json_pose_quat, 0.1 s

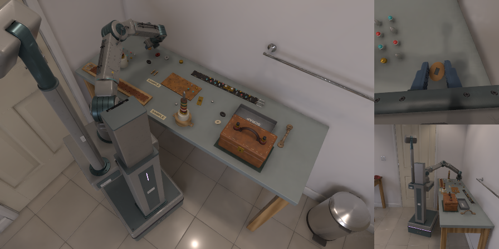R 540 -531 60, 60 3 -80, 7 -100 1, 28. Base. Camera -650 170 1118, 42 -38 -82, -64 -77 3
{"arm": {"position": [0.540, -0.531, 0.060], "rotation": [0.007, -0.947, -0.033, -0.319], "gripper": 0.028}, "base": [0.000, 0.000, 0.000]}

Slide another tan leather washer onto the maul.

{"arm": {"position": [0.488, -0.513, 0.079], "rotation": [0.017, -0.947, -0.060, -0.316], "gripper": 0.018}}
